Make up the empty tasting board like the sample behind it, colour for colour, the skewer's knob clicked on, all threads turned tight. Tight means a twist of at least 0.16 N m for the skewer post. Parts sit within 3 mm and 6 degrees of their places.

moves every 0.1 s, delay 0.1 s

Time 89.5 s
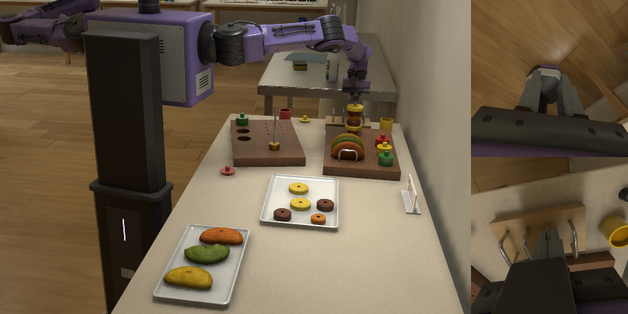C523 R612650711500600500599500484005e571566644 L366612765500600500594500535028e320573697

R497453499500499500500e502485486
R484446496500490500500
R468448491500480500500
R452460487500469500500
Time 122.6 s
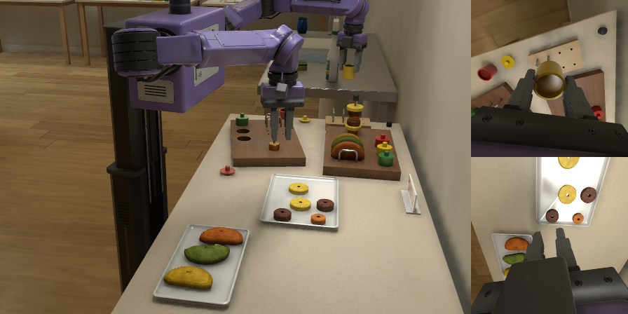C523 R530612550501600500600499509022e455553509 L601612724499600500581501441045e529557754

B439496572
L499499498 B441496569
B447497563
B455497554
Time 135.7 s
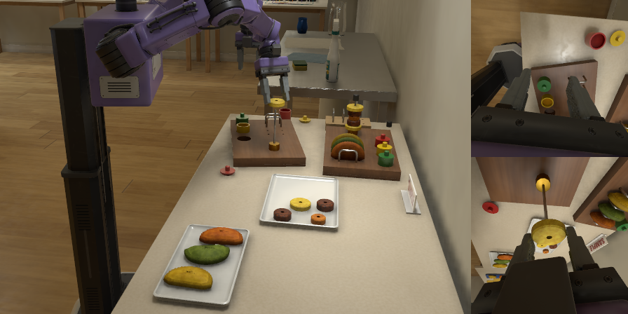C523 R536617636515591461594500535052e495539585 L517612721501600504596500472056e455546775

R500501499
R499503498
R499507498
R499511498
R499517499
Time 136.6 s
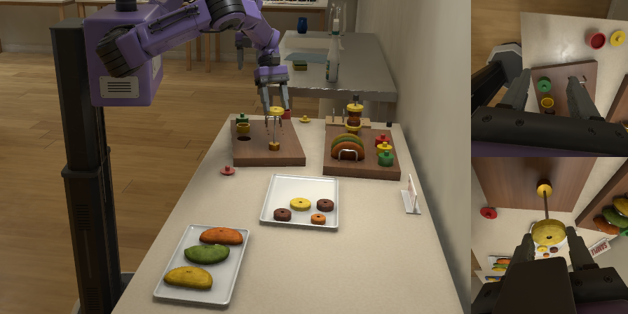C523 R535625636515591460593500535052e497543586 L517612721501600504596500472056e455546775

R500550499e510530507
R500546500
R499539500
R499527500
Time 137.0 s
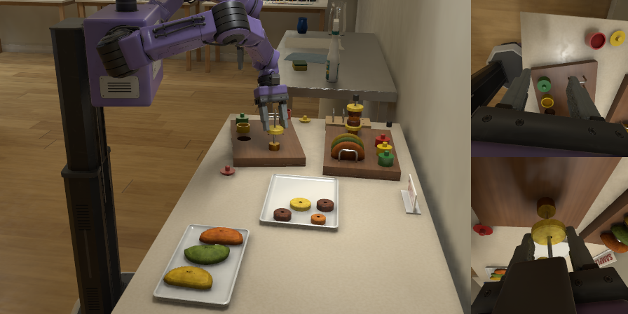C523 R535640635515591460594500535052e500552588 L517612721501600504596500472056e455546775

R499516500
hold
R500503500
hold
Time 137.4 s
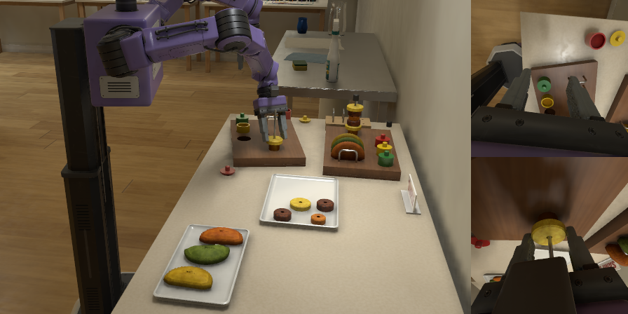C523 R535648635515591460594500535052e501556589 L517612721501600504596500472056e455546775

hold
hold
R500499500500501500514
hold
hold
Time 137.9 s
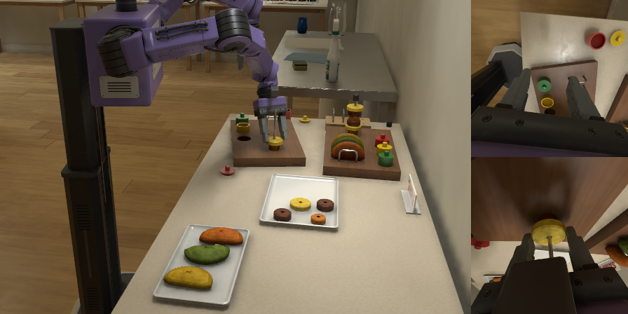C523 R535648636515591461594500535063e501556589 L517612721501600504596500472056e455546775

hold
R500499500
R500492500
R500483500
R500466499e495481492
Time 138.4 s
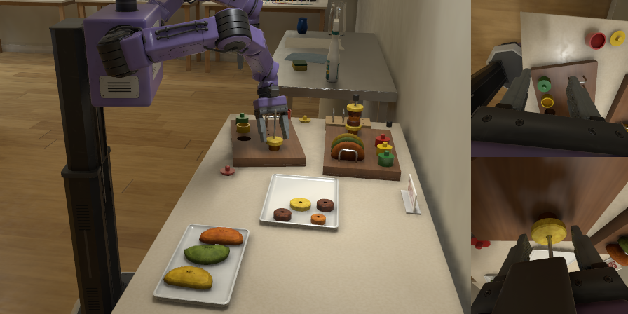C523 R535647636515591460594500535066e501555589 L517612721501600504596500472056e455546775

R500451499e492473489
R500439500e489467489
R500436500e487465491
R499444500e488470493
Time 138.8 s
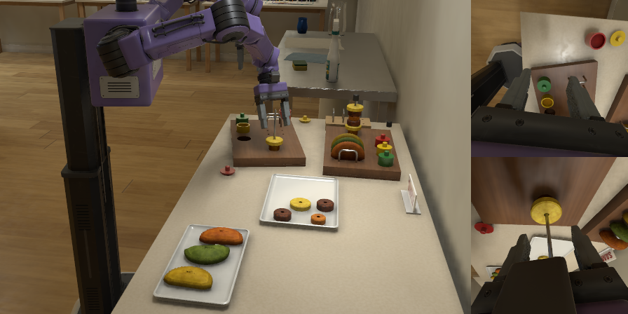C523 R535634635515591461594500535066e499548587 L517612721501600504596500472056e455546775

R501458494500498500500
R511478466500491500500
R522495434500483500497e490506434
R528508416500479500500e487518419
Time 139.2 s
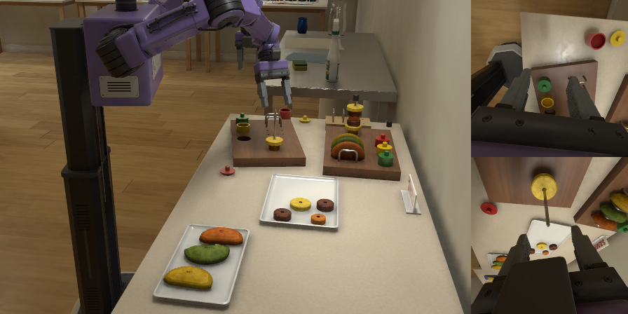C523 R535619635516591461593499536066e496540582 L517612721501600504596500472056e455546775

R527515415500479500497e484526421
R524519422499480500500e480529430
R522522428499481500500
R522525432499482500500
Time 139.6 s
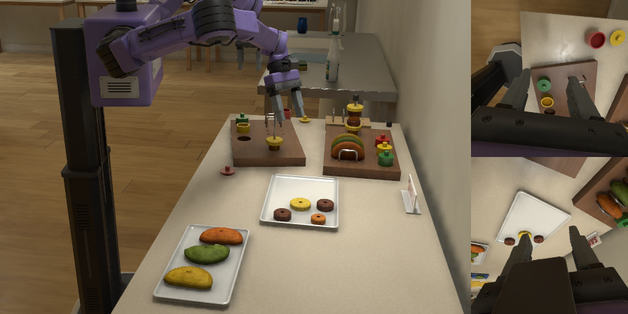C523 R545622607524591467582499558060e491546557 L517611720501600504596500472056e455546775

R522527432499482500500
R522530432500482500500e471531456
R521531431500482499500e470530461
R521533433500483499500e471528467
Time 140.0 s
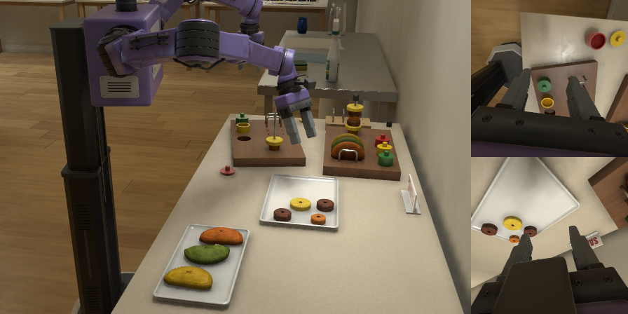C523 R552630585530591472568500573060e482556540 L517612721501600504596500472056e455546775

R521534435499483499500e473525473
R520535438499483499500
R519535442499484499500
R515529452500487500500
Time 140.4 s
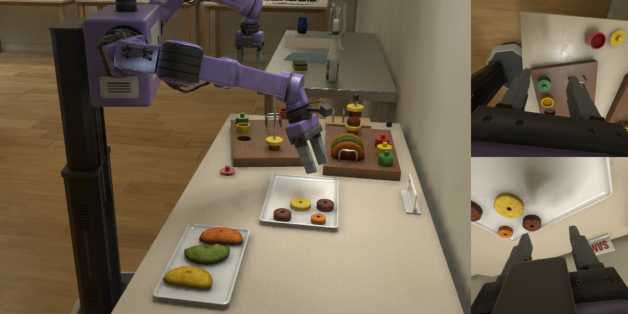C523 R559641563536591478553500585060e474565531 L517612721501600504596500472056e455546775

R511522465500491500500
R507512480
hold
R501501498500499499500
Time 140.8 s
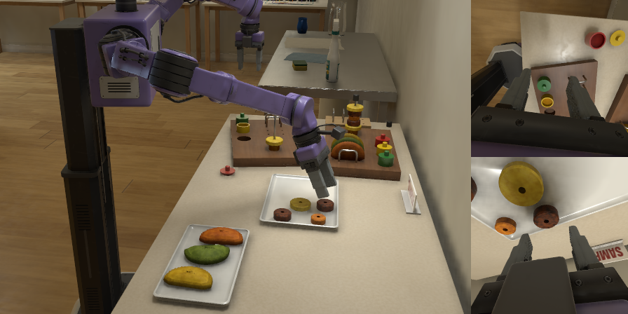C523 R563650550538591482542500591060e471568528 L517612721501600504596500472056e455546775

hold
hold
hold
R500504500500500500497
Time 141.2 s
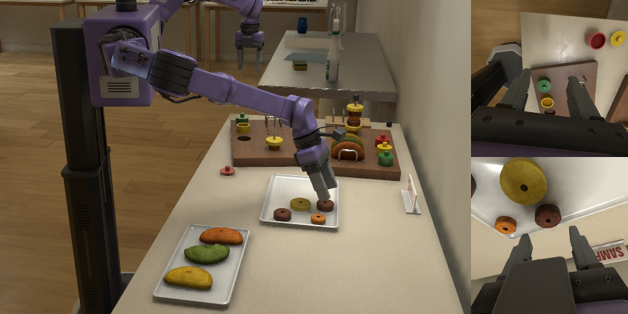C523 R563650549539591482541500591060e470568528 L517612721501600504596500472056e455546775

R500509501500500500496
R499516501
R499521501500500500497
R499521501
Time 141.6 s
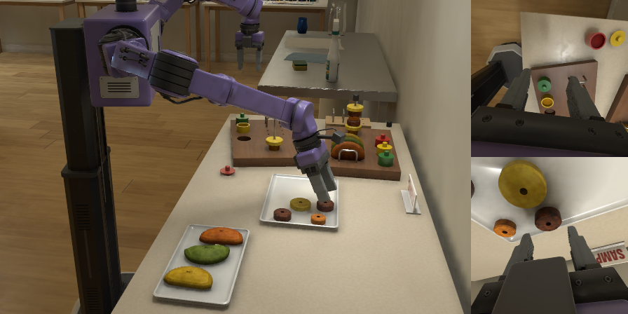C523 R563652550539591483541500591056e471569528 L517612721501600504596500472056e455546775

R500517501500500500497
R499511501
R500505500500500500497
hold
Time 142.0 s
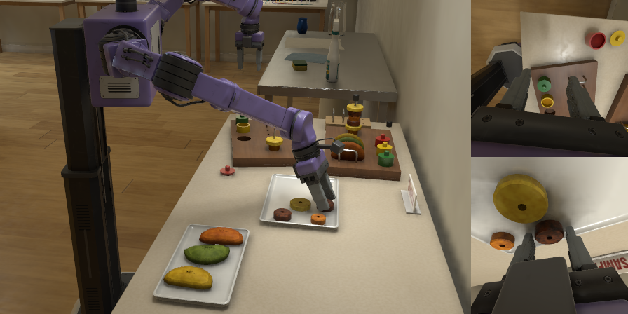C523 R563658550538591482541500591050e473570530 L517612721501600504596500472056e455546775

R500500500500500500497
hold
R500500500500500500497
hold
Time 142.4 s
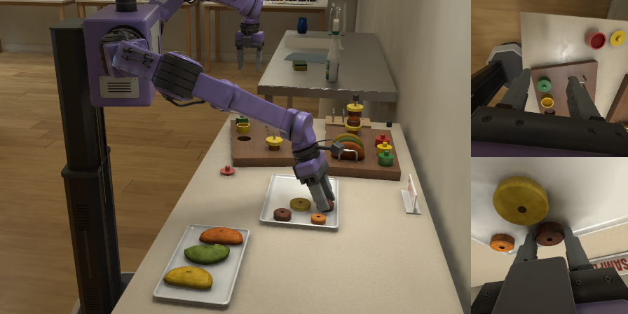C523 R563659550538591482541500591044e473571530 L517612721501600504596500472056e455546775

hold
R500495500
R499488502e495499496
R497477509
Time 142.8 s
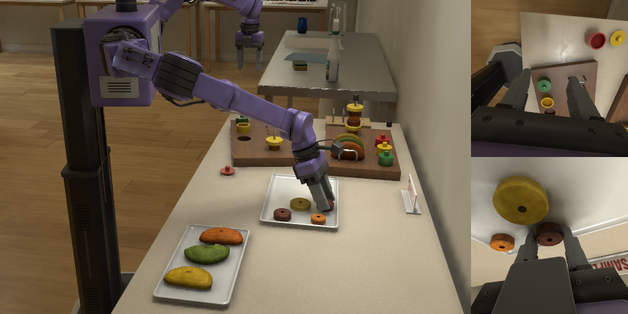C523 R563658550538591482541500591042e473571530 L517612721501600504596500472056e455546775

R494468519
R490461534500501500500
R485459548
R481459559e506483506
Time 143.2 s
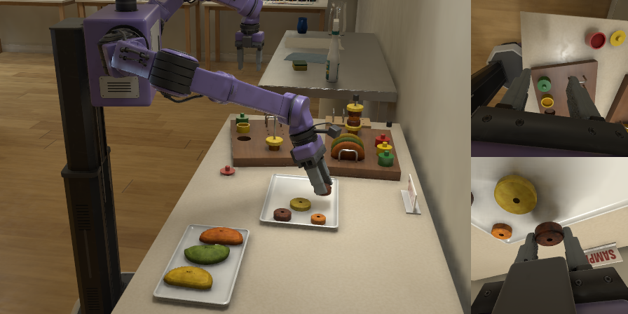C523 R561648557539591483542500591042e471568528 L517612721501600504596500472056e455546775

R480461565500501500500e511483510
R479463568e516483515
R478465569500502500500e521481520
R478467570e524479525
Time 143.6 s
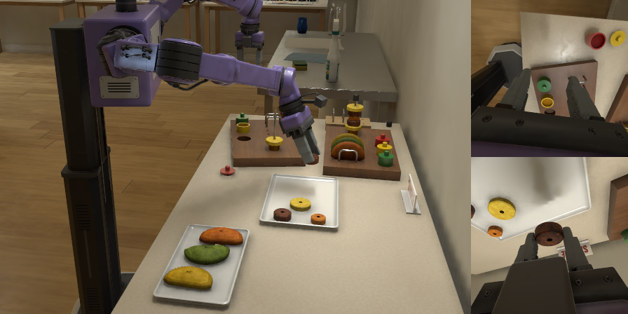C523 R555635577539590482543500590042e474563531 L517612721501600504596500472056e455546775

R477469571e527475532
R477471572500501501500e528474537
R477472572500501501500e528473543
R477473572e526473546
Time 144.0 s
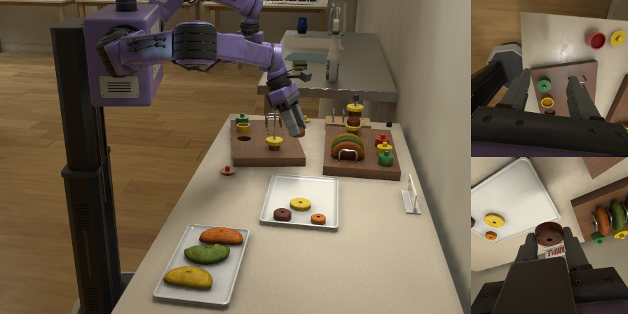C523 R547625600538590481544500590042e482555540 L517612721501600504596500472056e455546774

R477474572500501500500e524474551
R478478570500502500500e521475553
R478485566e519481554
R482492554
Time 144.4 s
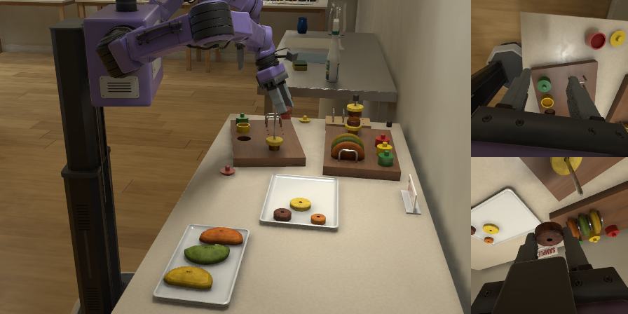C523 R540617623538590480546500589042e490546556 L517612721501600504596500472056e455546774

R487499540
R493501523
hold
hold
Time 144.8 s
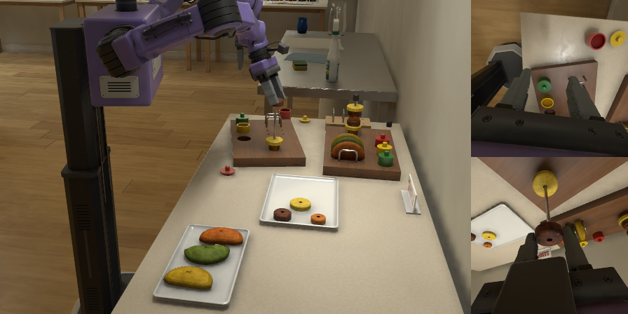C523 R536616636538590480546500589042e494543569 L517612721501600504596500472056e455546775

R499500501
hold
hold
R500502500
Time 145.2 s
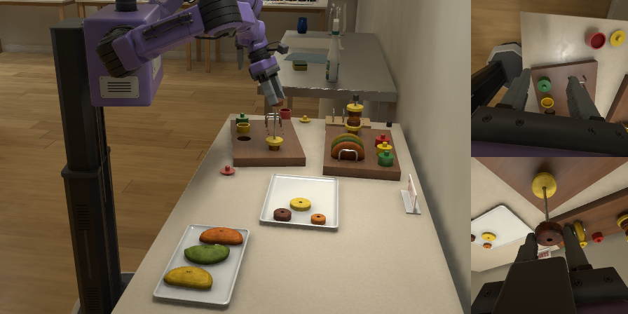C523 R536617637538591480546500589042e494543570 L517612721501600504596500472056e455546775

R500503499
R499507499
R499510500
R499516500
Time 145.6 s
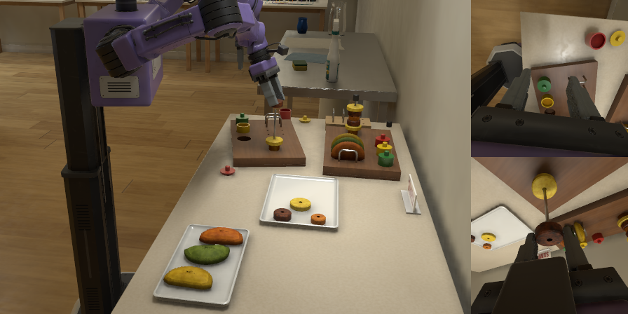C523 R536617636538591480546500589042e495543570 L517612721501600504596500472056e455546775

R500521501
R500530500e507517502
R500537500e508520503
R499543500e509525504
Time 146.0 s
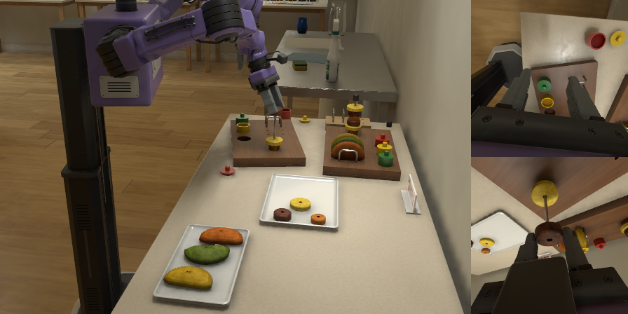C523 R536625637537591480546500589042e496546571 L517612721501600504596500472056e455546775

R500545500
R500541500
R500534500
R500523500
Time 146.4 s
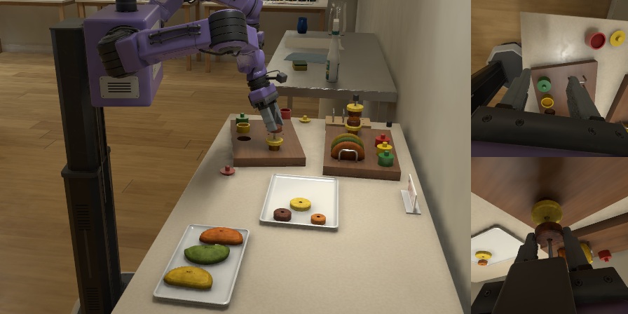C523 R536639637537591480546500589042e499554573 L517612721501600504596500472056e455546775

R499514500
hold
hold
hold
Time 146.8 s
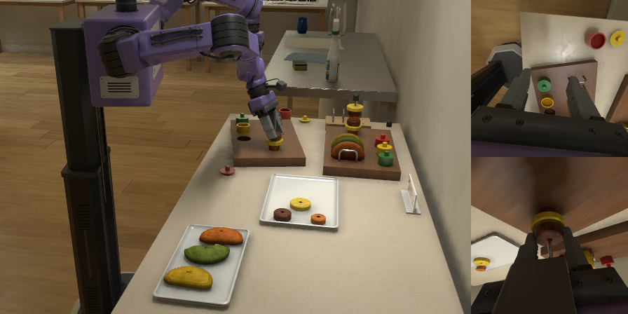C523 R536644637538591480546500589042e500556574 L517612721501600504596500472056e455546775

hold
R500500500500500500514
hold
hold
hold
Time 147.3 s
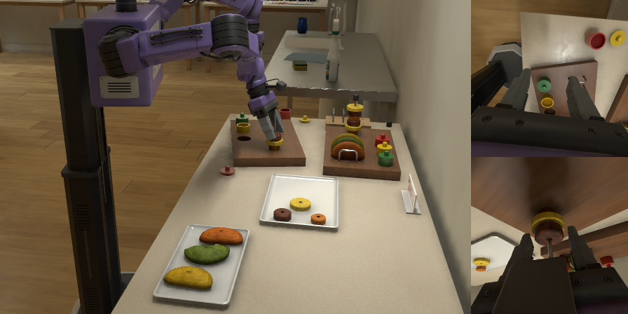C523 R536644637538591480546500589056e500557574 L517612721501600504596500472056e455546775

R500496500
R500488500e498495495
R500474500e496489493
R500458499e493480491
R500446500e490472491
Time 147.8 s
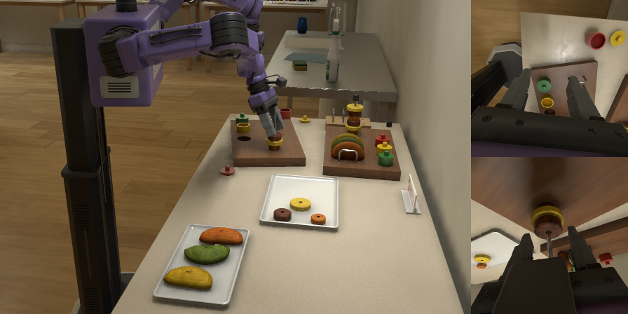C523 R536639637538591480546500589056e499555573 L517612721501600504596500472056e455546775

R500440499e488469491
R501447490501504501500
R504461471502510503500
R508479451503517505500e484491464
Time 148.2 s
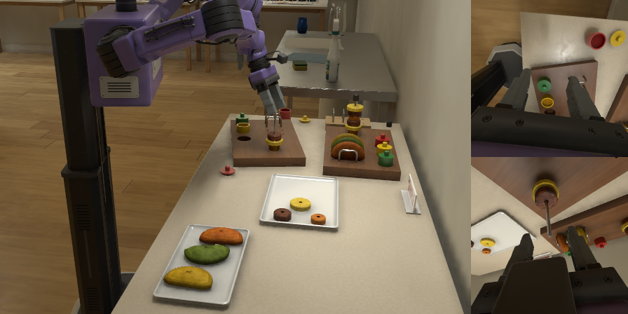C523 R536622635537591480548500588056e496546570 L517612721501600504596500472056e455546775

R511495435504522507500e483501457
R512507428505525507497e482509454
R512514425506527507500e480513455
R512517426506527506497e479515457
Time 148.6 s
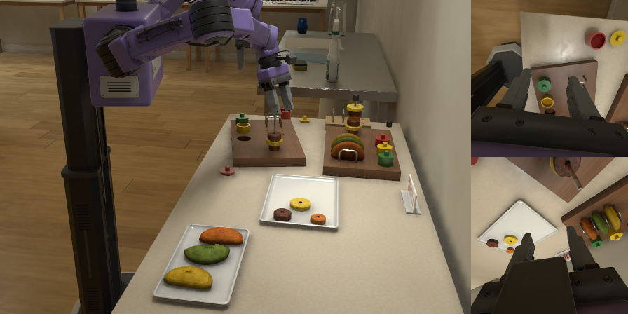C523 R539619615525594478567499574053e490545557 L517612721501600504596500472056e455546775

R511519427506527506500e479517461
R511521428507526505500e479517465
R512523427507526505500e478518467
R512524428507526504500e480521471
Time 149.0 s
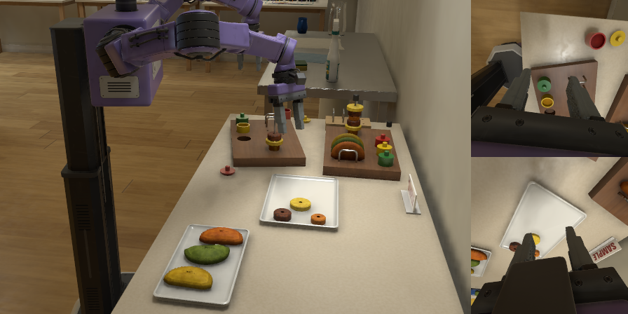C523 R543626592513597480586499551050e483550544 L517612721501600504596500472056e455546775

R512526429507526503500
R512527430507525503500
R512529431508525502500
R513530432508525501500
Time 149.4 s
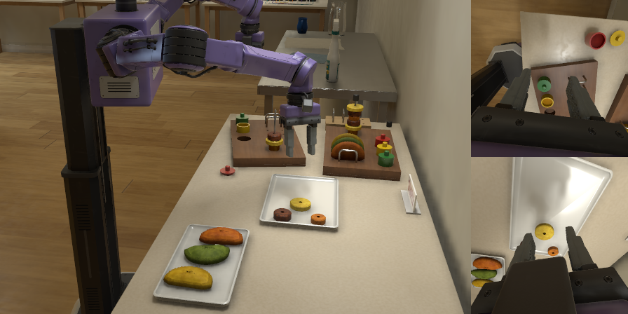C523 R547634569503599486597500524050e477557535 L517612721501600504596500472056e455546775

R513532432508525500500
R513533434507524500500e497521494
R513533436507523500500e499522497
R512529445506520499500
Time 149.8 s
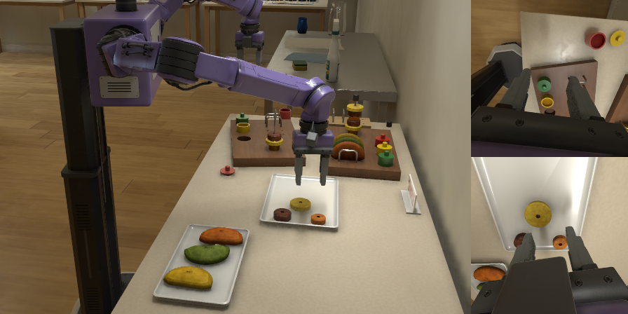C523 R551645547499600495600500496050e474562531 L517612721501600504596500472056e455546775

R509523457505516499500
R506514473503510499500
R503507486
R501502495500502499500
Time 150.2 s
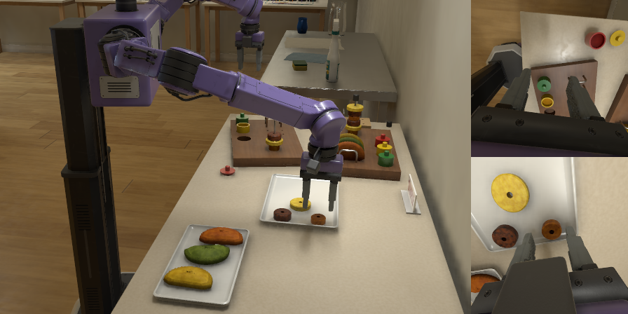C523 R554652533499600500598501479050e475568532 L517612721501600504596500472056e455546775

hold
R500500500
hold
R501501500500500500497
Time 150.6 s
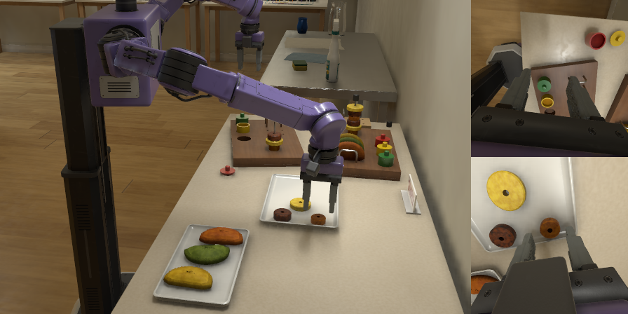C523 R554652532500600500598500478050e475568532 L517612721501600504596500472056e455546775

R500504501500500500496
R500508501
R500516500500500500497
R500521500
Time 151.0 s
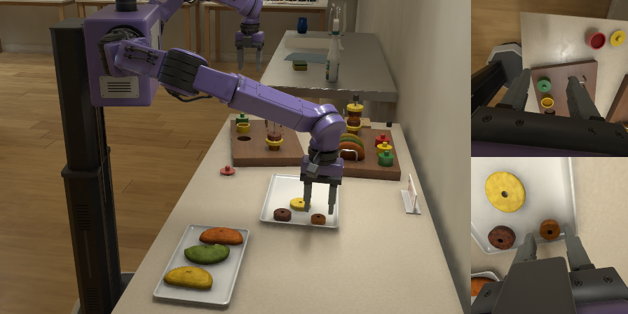C523 R554654533500600500598500478043e476569532 L517612721501600504596500472056e455546775

R500522500500500500497
R500517500
R501510500500500500497
hold
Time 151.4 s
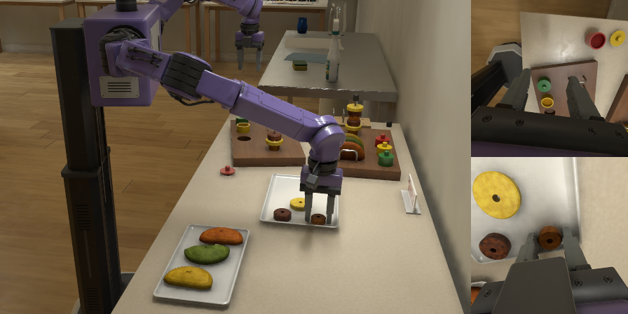C523 R554660532500600500598500478037e477571533 L517612721501600504596500472056e455546775

R500501501500500500497
hold
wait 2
R500495500
R499489501
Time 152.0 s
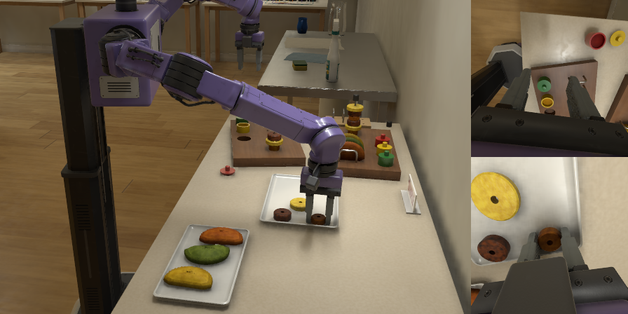C523 R554661533500600500598500478035e478572534 L517612721501600504596500472056e455546775

R498478509
R496469520
R493463537e489484492
R490462552
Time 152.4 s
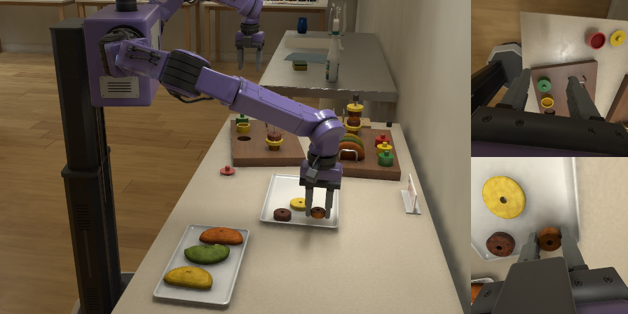C523 R554655535500600500598500478035e476569532 L517612721501600504596500472056e455546775

R488463563500501500500
R486464569
R485466572 L500500500
R485468573500501501500e509480511
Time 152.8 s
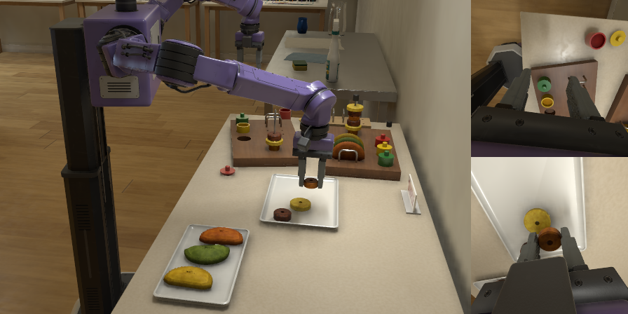C523 R551643553501600500597499478035e474563531 L517612721501600504596500472056e455546775

R485470575e512482514
R485471575
R485473576501501500500
R485475576
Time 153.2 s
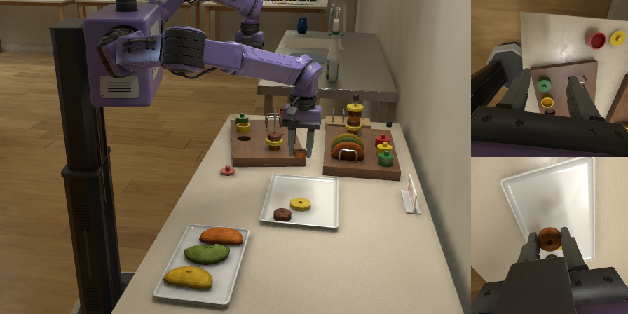C523 R547634574500600500597500477035e477556535 L517612721501600504596500472056e455546774

R484477576501502501500e522479532
R484479577e523481536
R484481577e523482540
R485482577500501500500e522482544
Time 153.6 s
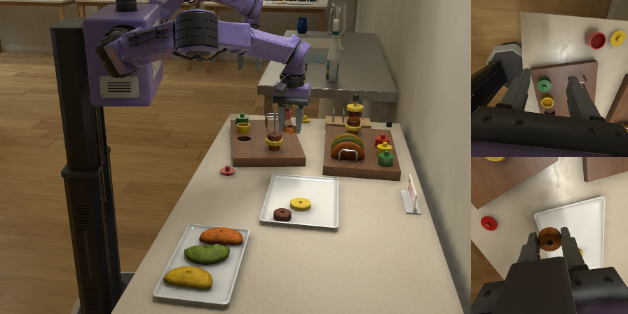C523 R542626598500600500597500475035e484549544 L517612721501600504596500472056e455546774

R485485575e521484547
R486487572500501500500e518486548
R488492559e514491540
R491495543501501500500
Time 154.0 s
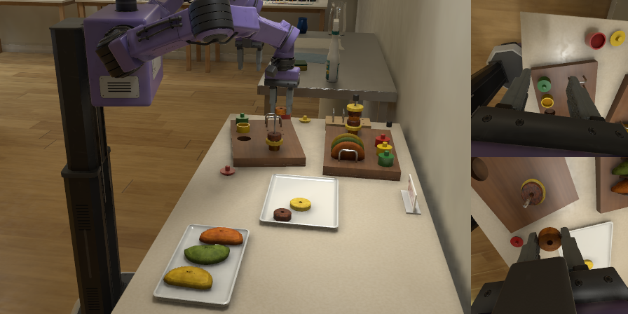C523 R537620626500600500597500474035e491543559 L517612721501600504596500472056e455546774

R494498525
hold
hold
hold
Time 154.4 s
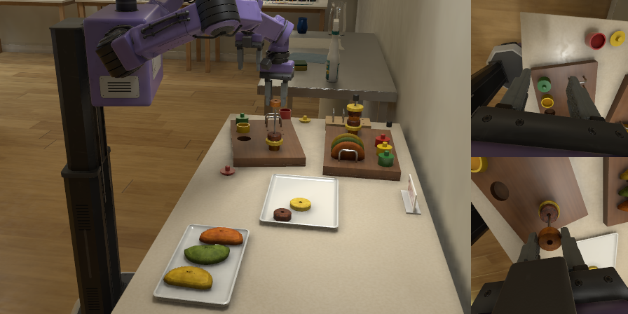C523 R535619637500600500596500473035e493542567 L517612721501600504596500472056e455546775

hold
hold
R500501500
R500504499
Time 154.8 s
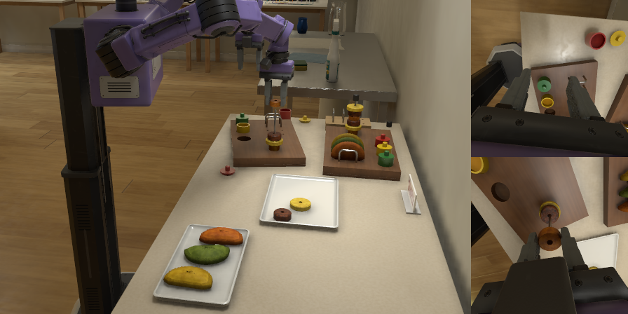C523 R535619637500600500596500473035e493542567 L517612721501600504596500472056e455546775

R500508499
R500512499
R500519500
R500526500
